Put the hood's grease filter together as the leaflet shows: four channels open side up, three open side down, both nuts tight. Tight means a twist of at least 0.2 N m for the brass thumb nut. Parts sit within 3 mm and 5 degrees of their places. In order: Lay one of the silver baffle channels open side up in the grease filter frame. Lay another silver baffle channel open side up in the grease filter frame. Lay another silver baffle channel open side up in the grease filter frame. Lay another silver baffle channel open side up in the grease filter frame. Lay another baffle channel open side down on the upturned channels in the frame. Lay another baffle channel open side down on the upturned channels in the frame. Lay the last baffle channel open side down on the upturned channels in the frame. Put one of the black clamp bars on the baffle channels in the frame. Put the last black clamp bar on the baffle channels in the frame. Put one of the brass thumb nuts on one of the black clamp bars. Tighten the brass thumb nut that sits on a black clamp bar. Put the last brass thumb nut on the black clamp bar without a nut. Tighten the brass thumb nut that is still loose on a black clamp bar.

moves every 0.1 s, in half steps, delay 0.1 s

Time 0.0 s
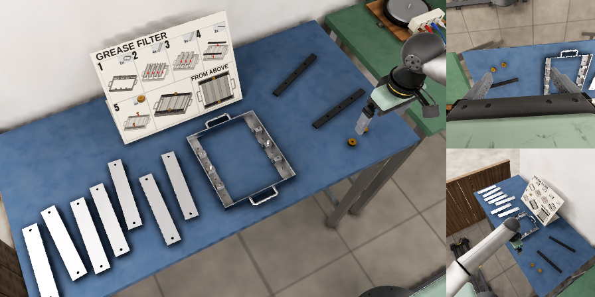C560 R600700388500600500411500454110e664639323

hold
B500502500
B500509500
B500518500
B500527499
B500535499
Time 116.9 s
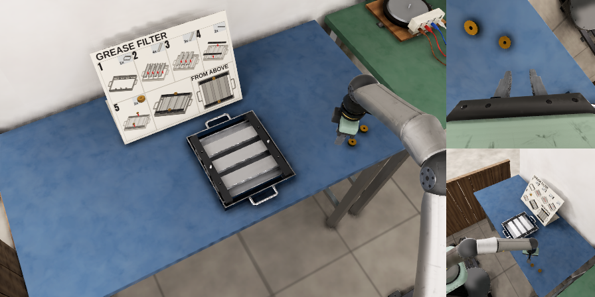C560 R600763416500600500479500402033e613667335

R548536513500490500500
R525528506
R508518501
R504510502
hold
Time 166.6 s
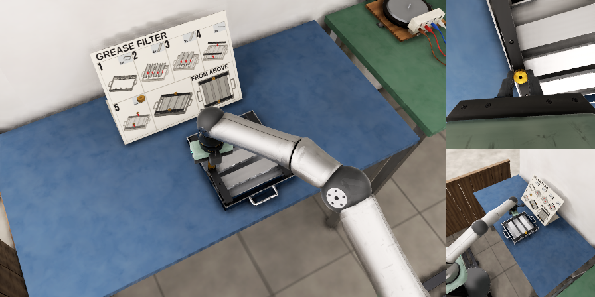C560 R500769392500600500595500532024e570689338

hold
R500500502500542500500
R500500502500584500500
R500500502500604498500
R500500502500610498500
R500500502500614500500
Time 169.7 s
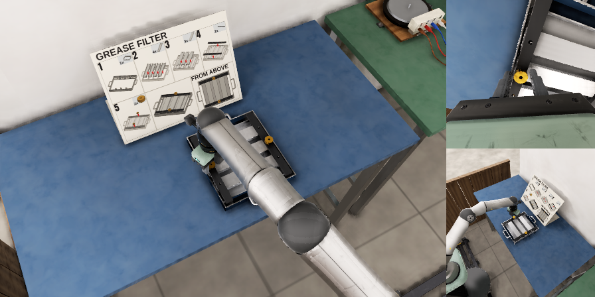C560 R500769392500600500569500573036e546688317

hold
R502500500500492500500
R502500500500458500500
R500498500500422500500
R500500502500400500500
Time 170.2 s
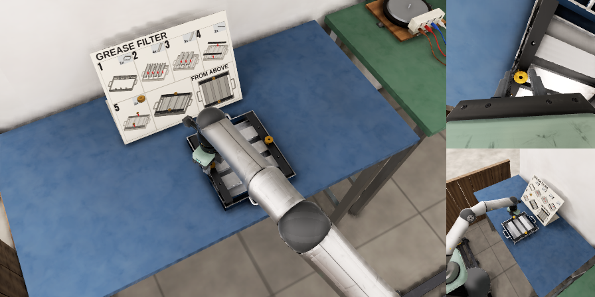C560 R500769392500600500553500585033e546688317

R500500500500390500500
R500500500500386500500
R500500500500386500500
R500500500498388500500
R500500500498388500500
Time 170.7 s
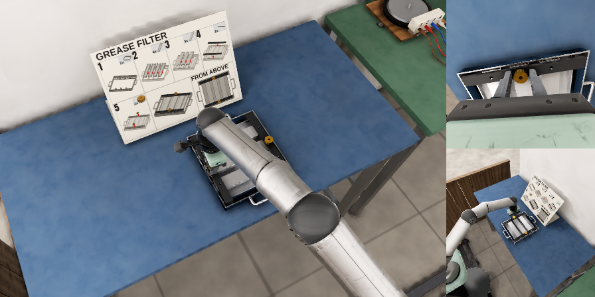C560 R500769392500600500453500588033e550686321

R500500500500386500500
R500498500500386500500
R500500500500386500500
R500502500500388500500
R500500500500388500500
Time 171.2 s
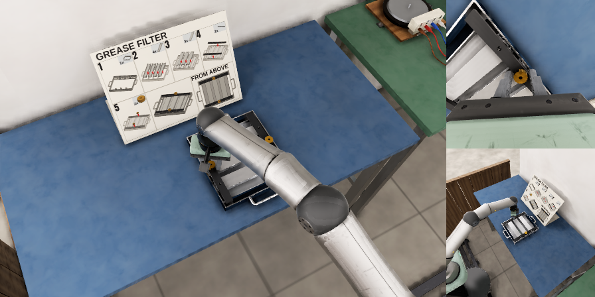C560 R500769392500600500400500499033e555685325

R500500500500386500500
R502500500500386500500
R500500500500388500500
R500500500500388500500
R500500500500386500500
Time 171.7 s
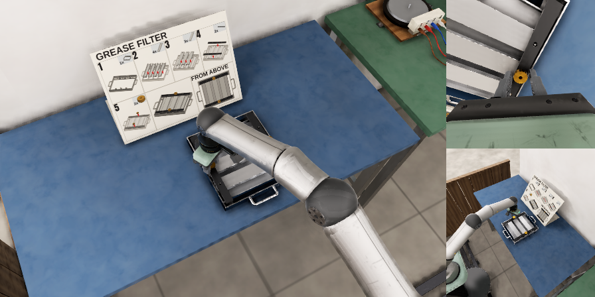C560 R500769392500600500453500412033e560685328

R500500500500386500500
R500500500500388500500
R500500500500386500500
R500500500500386500500
R500500500500388500500
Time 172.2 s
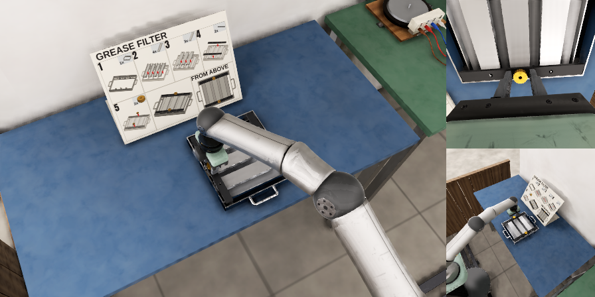C560 R500769392500600500557500418033e564686333

R500500500500388500500
R500500500500386500500
R500502500500390500500
R500500500500408500500
R500500500500432500467
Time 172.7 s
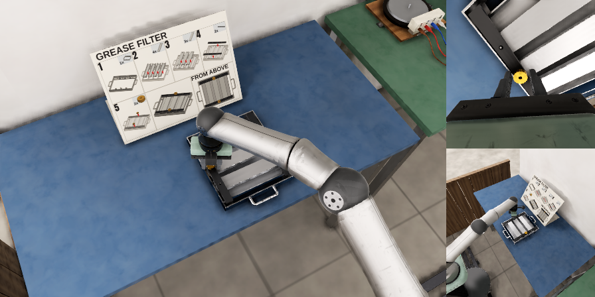C560 R500769392500600500600500508033e568689336

R500500500500464500500
R500500500500488500500
R500500500
hold
hold
R500500500500542500500
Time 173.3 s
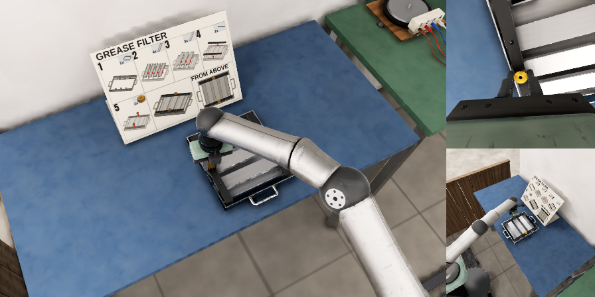C560 R500769392500600500595500532024e569689337

R500500500500584500500
R500500500500602500500
R500500500500610500500
R500500500500614500500
R500500500500614500500
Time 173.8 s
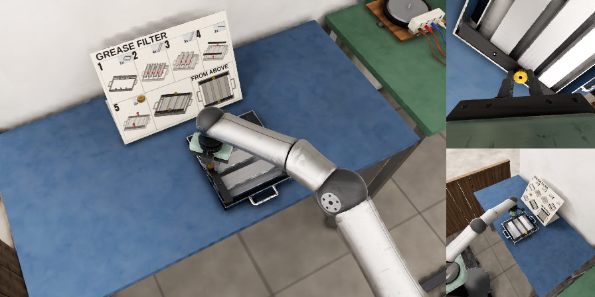C560 R500769392500600500592500460024e566688335

R500500500500612500500
R502500500500612500500
R502500500500614498500
R502500500500614498500
R502500500500614498500
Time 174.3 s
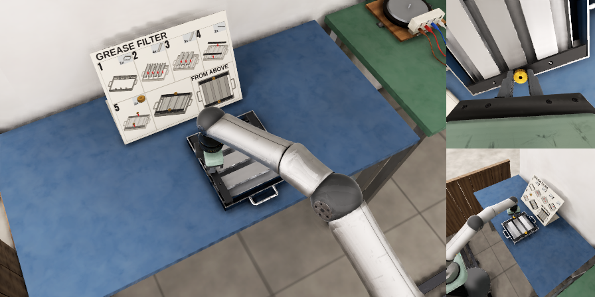C560 R500769392500600500508500400024e562686331

R502500500500614498500e489498489
R502500500500614500500
R502500500500614500500
R500500500500614500500
R500500498500612500500
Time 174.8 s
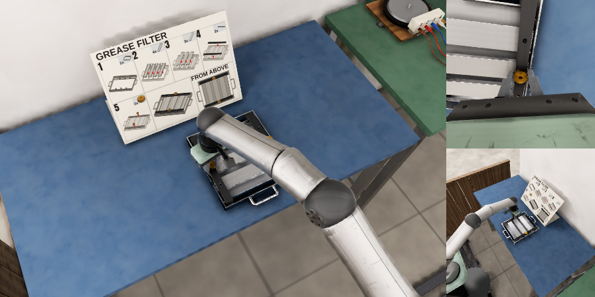C560 R500769392500600500415500447024e558685327

R500500500500614500500
R500500500498614500500
R500500500498612500500
R500500500500612500500
R500500500500614498500
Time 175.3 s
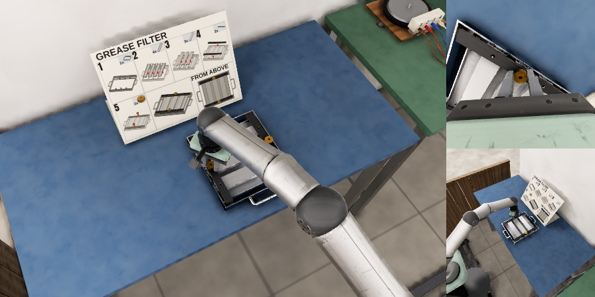C560 R500769392499600500413500549024e554685324

R500500500500614498500
R500500500500614498500
R500500500500614500500
R500500500500612500500
R500500500500608500500
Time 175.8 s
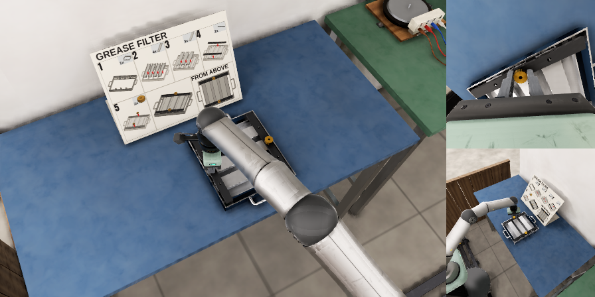C560 R500769392500600500503500600024e549687320

R500500500500592500500
R500500500500570500514
R500500500500538500509
hold
hold
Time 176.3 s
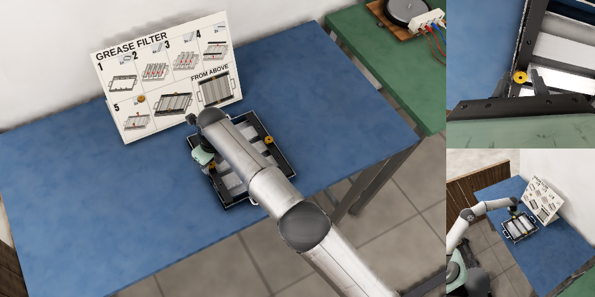C560 R500769392500600500570500572033e546688317

R500500500500492500500
R500500500500460500500
R500500500500422500500
R500500500500398500500
R500500500500390500500
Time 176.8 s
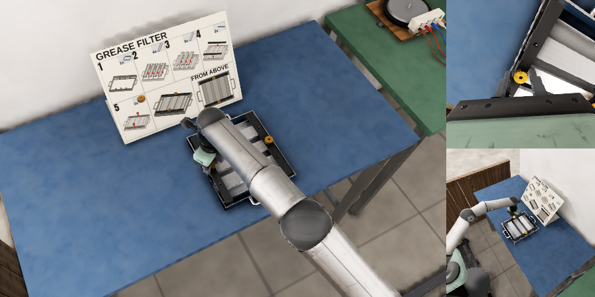C560 R500769392500600500545500589033e547687318

R500500500500388500500
R500500500500388500500
R500500500500386500500
R500500500500386500500
R500500500500386500500
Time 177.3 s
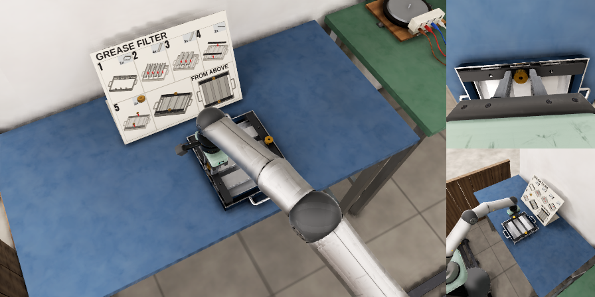C560 R500769392500600500443500583033e552686322

R500500500500386500500
R502500500500388500500
R500500500500388500500
R500500500500386500500
R500500500500386500500
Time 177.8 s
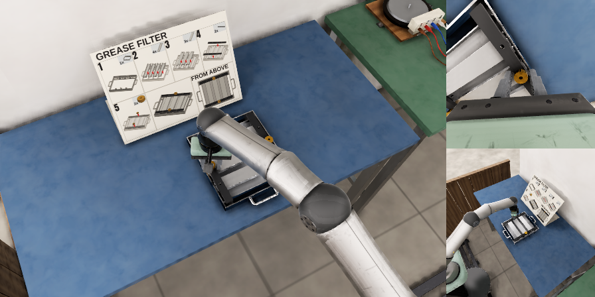C560 R500769392500600500401500489033e556685326

R500500500500386500500
R500500500500386500500
R500502500500388500500
R500500500500388500500
R500500500500386500500
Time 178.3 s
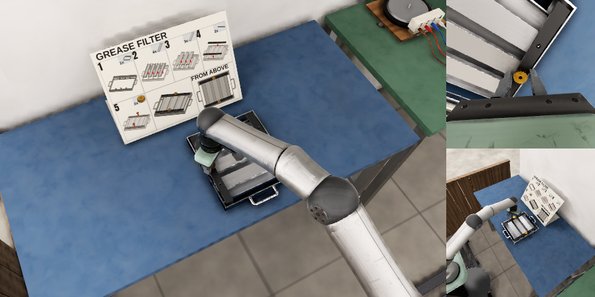C560 R500769392500600500463500407033e561685330

R500500500500386500500
R502500500500386500500
R500500500500388500500
R500500500502388500500
R500500500500386500500
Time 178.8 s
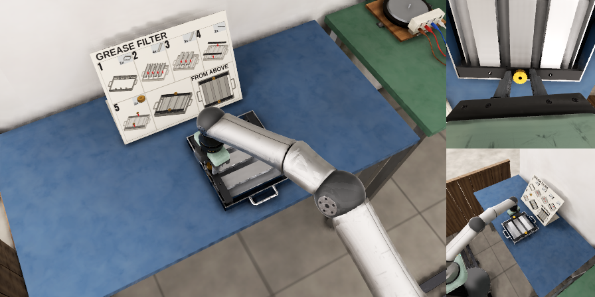C560 R500769392500600500565500424033e565687334

R500500500500386500500
R500502500500390500500
R500500500500408500500
R500500500500432500467
R500500500500464500500
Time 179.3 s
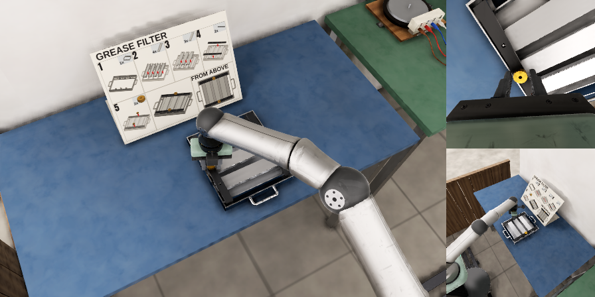C560 R500769392500600500599500515033e569689337

hold
hold
R500500500500500500500
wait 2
R500500500500542500500
R500500500500584500500
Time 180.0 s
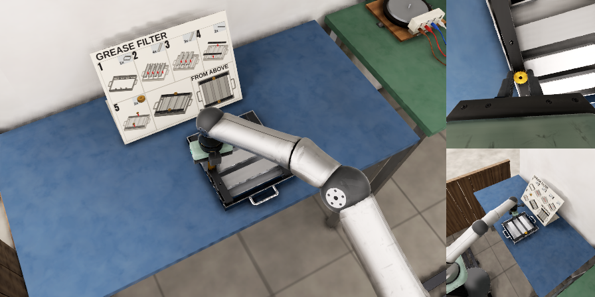C560 R500769392500600500596500527024e569690338

R500500500500602500500
R500500500500608500500
R500500500500612500500
R500500500500614500500
R500500500500614500500
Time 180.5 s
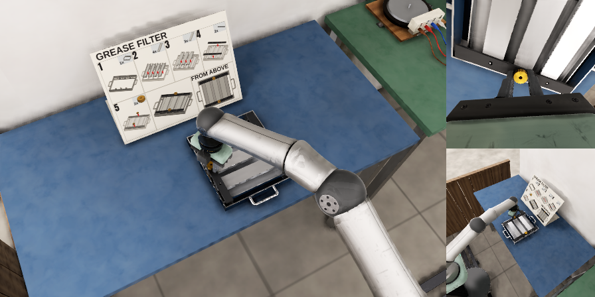C560 R500769392500600500574500433024e566687334

R500500500500614500500
R500500500500614500500
R500500500500614498500
R500500500500614498500
R500500500500614500500
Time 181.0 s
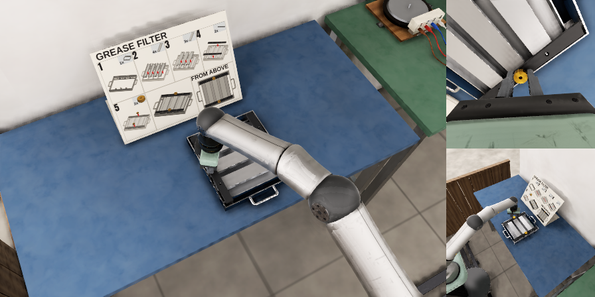C560 R500769392500600500475500403024e562686330

R500500500500612500500
R500500500500612500500
R500500500500614500500
R500500500500614500500
R500500500500614500500
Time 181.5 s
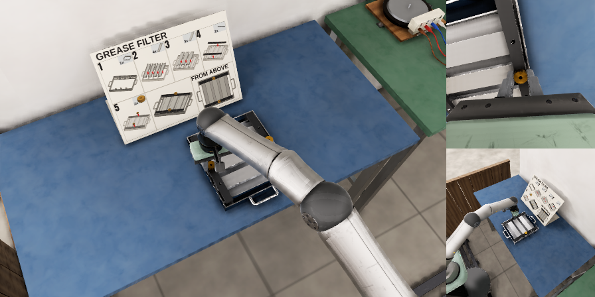C560 R500769392500600500403500476024e557685326

R500500500500614500500
R500500500500614500500
R500500500500612500500
R500500500500612500500
R500500500500614500500
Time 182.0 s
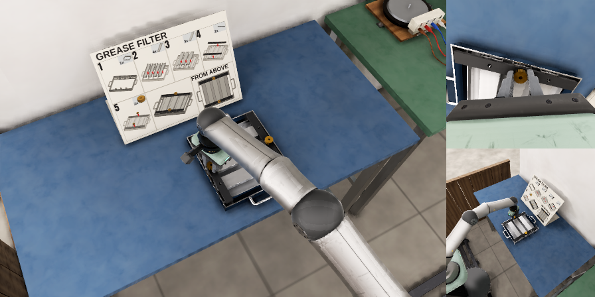C560 R500769392500600500433500574024e552685322

R500500500500614500500
R500500500500614500500
R500500500498614500500
R500500500498610500500
R500500500500590498500
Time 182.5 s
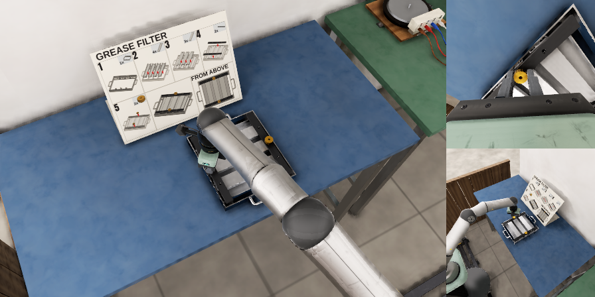C560 R500769392500600500535500594024e548687318

R500500500500568500514
R500500500500538500508
hold
hold
R500500500500494500500
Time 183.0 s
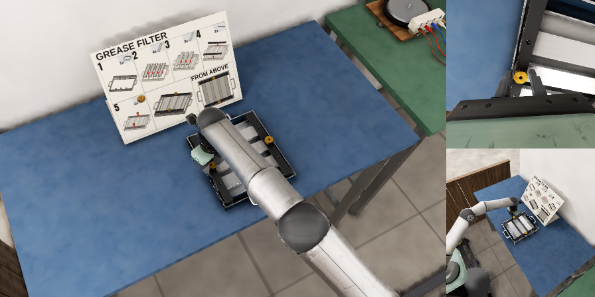C560 R500769392500600500570500571032e546688317

R500500500500460500500
R500500500500420500500
R500498500500398500500
R500500500500390500500
R500500500500388500500
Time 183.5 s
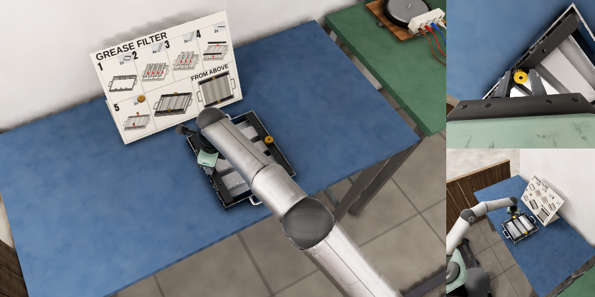C560 R500769392500600500516500599032e548687319

R500500500500386500500
R500500500500386500500
R500500500500388500500
R500500500500386500500
R502500500500386500500
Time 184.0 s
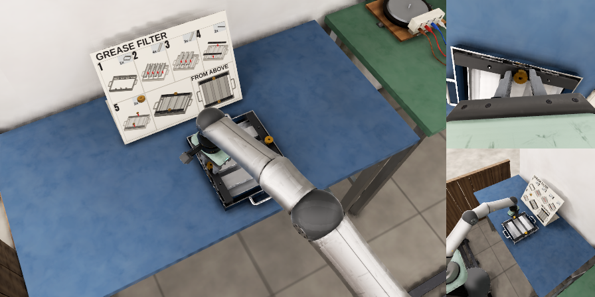C560 R500769392500600500420500560032e552686322

R500500500500388500500
R500500500500388500500
R500500500500386500500
R500500500500386500500
R500500500500388500500
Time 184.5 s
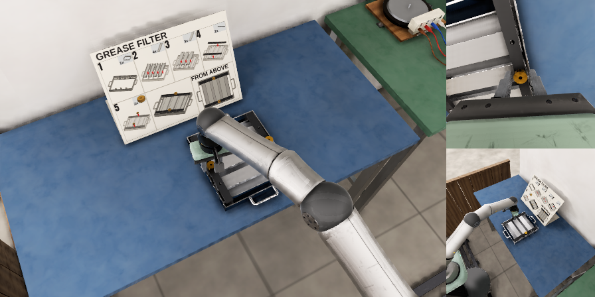C560 R500769392500600500409500457032e557685326

R500500500500388500500
R500500500500386500500
R500502500500386500500
R500502500500386500500
R500500500500386500500
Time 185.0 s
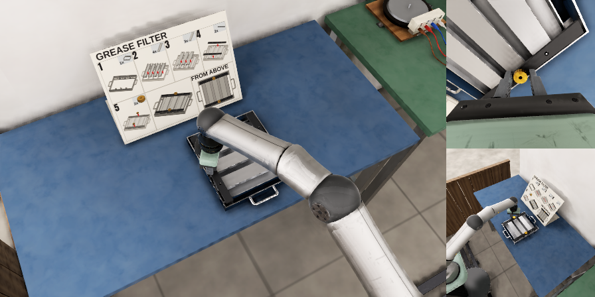C560 R500769392500600500495500400032e562686330

R500498500500388500500
R500500500500388500500
R500500500500386500500
R500500500500386500500
R500500500500388500500
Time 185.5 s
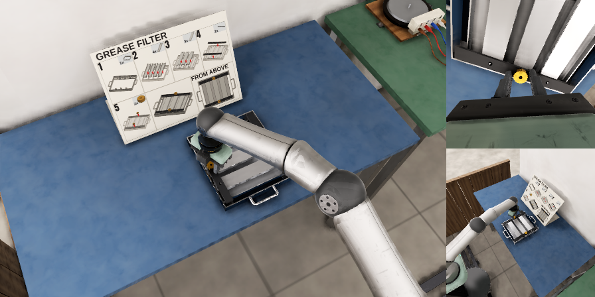C560 R500769392500600500586500449032e566687334

R500500500500390502500
R500500500500408502500
R500500500500432500467
R500500500500462500500
hold
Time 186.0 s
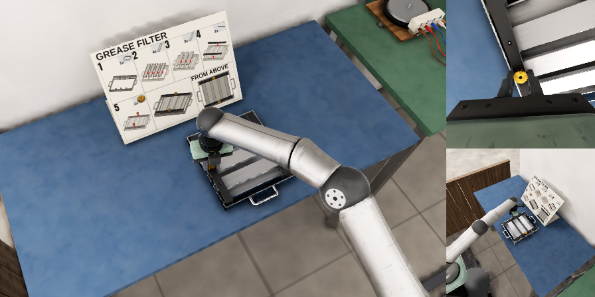C560 R500769392500600500596500529025e569689337

hold
hold
hold
R500500500500542500500
R500500500500584500500
R500500500500602500500
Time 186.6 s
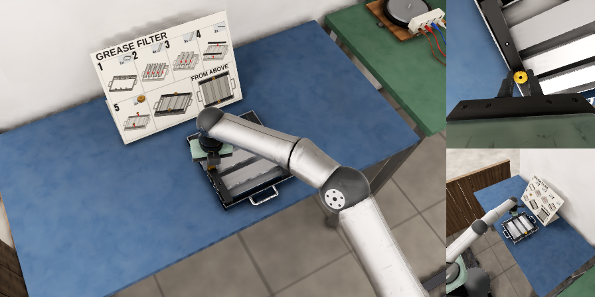C560 R500769392500600500599500510025e569689337

R500500500500608500500
R500500500500612500500
R500500500500614500500
R500502500500614498500
R502502500500614498500
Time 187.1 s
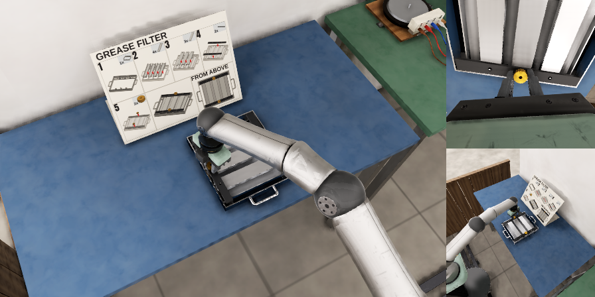C560 R500769392500600500558500419025e565687333

R502500500500614498500
R502500500500614498500
R502500500500612500500
R502500500500612500500
R502502500500614500500e487500491
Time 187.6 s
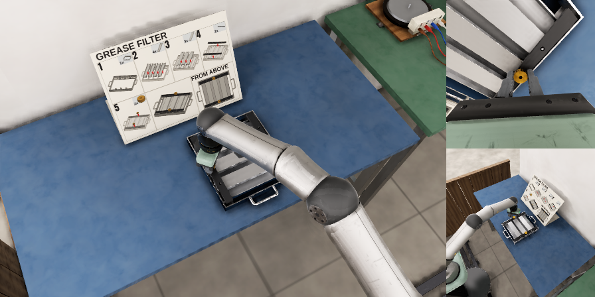C560 R500769392500600500456500410025e561685329

R500502500498614500500
R500500498498614500500
R500500498498612500500
R500500498500612500500
R500500500500614500500
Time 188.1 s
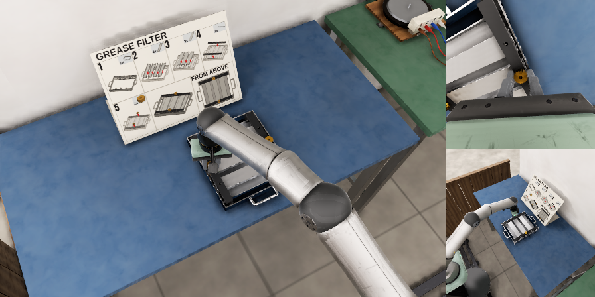C560 R500769392500600500400500496025e556685326

R500502498500614500500
R500502498500614500500
R500502500500616500500
R502502502498612500500
R502500500500594500500
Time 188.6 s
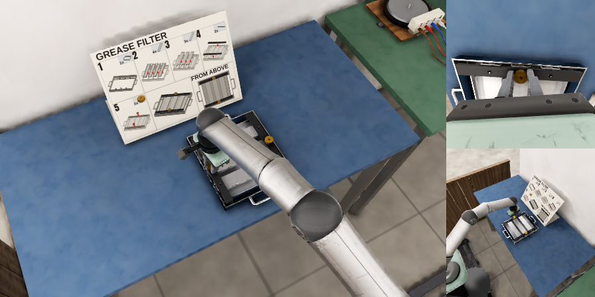C560 R500769392500600500449500586025e552686322

R500500500500572500500
R500500498500540500500
hold
R500500500
hold
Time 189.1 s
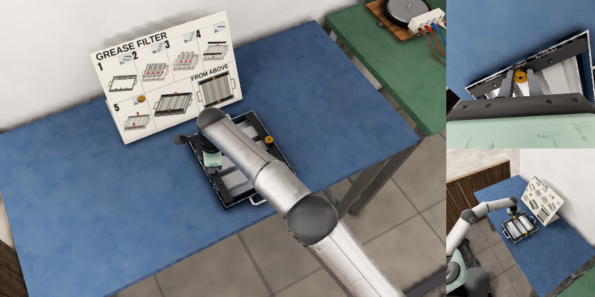C560 R500769392500600500489500599024e550686320

hold
R500500500500526500500
R500500500500552500500
R500500500500564500500
R500500500500568500500
R500500500500568500500
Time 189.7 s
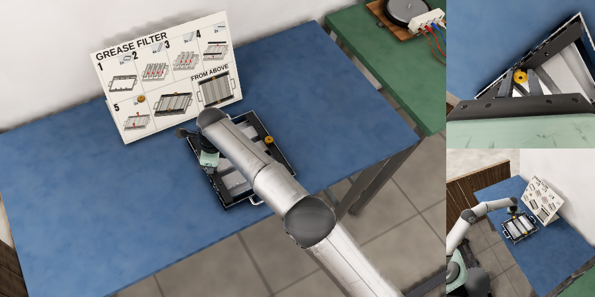C560 R500769392500600500520500598025e548687319

R500502500500566500500
R500502500500558500500
R500500500500544500500
R500500500500524498500
hold
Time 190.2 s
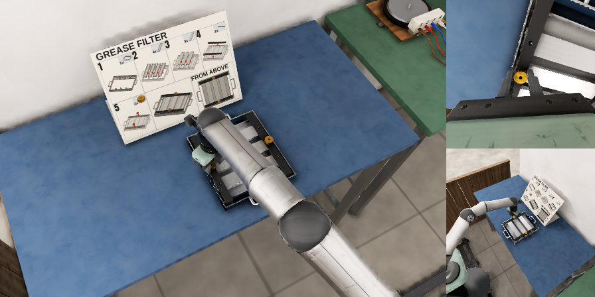C560 R500769392500600500567500574025e546688317

hold
R500500500500500500515
R500500500500500500509
R500498500
R500488500
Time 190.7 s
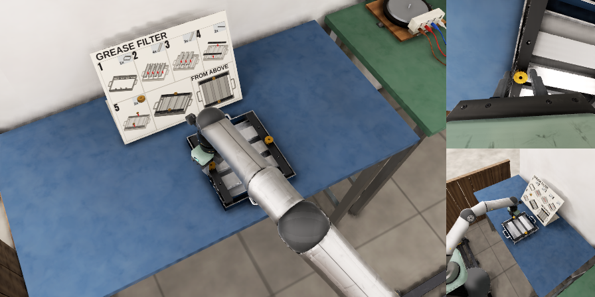C560 R500769392500600500570500572033e546689317

R500474500
R502450496
R505428489
R512418477
R519420466
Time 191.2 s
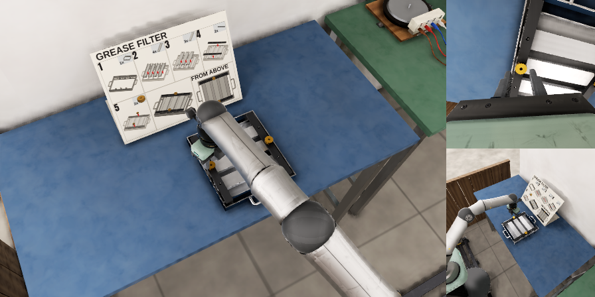C560 R501759391500600500570500572033e547684315

R522424462
R521432464
R515452472
R508470483
R503486494
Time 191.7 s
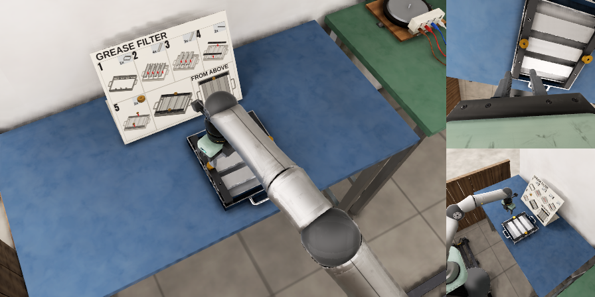C560 R506740382500600500570500572033e553669306

hold
hold
hold
hold
hold
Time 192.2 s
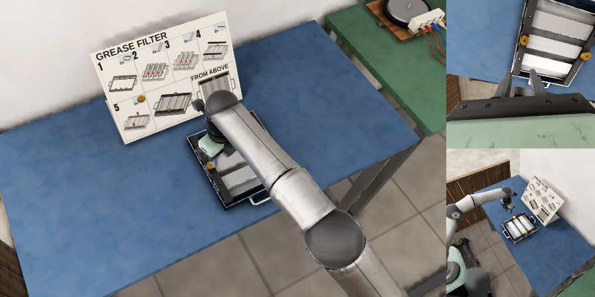C560 R506738381500600500570500572033e553668305

hold
hold
hold
hold
hold
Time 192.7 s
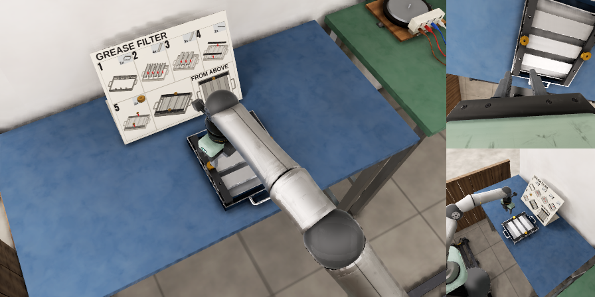C560 R506738381500600500570500572033e553668305

done
